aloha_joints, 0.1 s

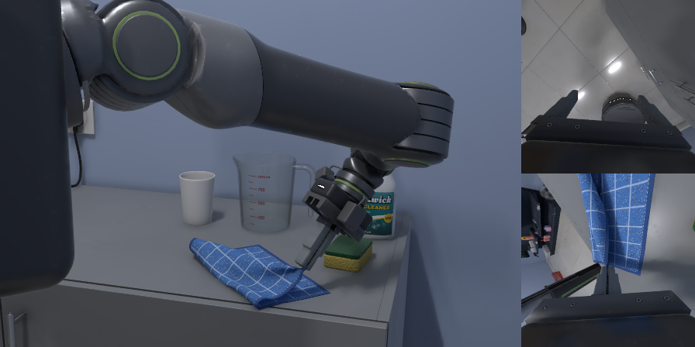R joints -15 75 67 116 -93 -35, 285 -583 57, -3 64 -77, 4 -76 -64, 1. L joints 46 10 65 12 -110 7, 641 234 55, 0 0 -100, 0 -100 0, 110. Torso joints 754. Camera -566 -14 461, 84 -48 -25, -49 -87 1
[0.811, 0.181, 1.127, 0.216, -1.917, 0.126, 1.00, -0.253, 1.308, 1.176, 2.026, -1.623, -0.608, 0.01, 0.754]

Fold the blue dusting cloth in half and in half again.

[0.810, 0.182, 1.127, 0.216, -1.917, 0.126, 1.00, -0.216, 1.264, 1.107, 1.969, -1.656, -0.693, 0.02, 0.754]
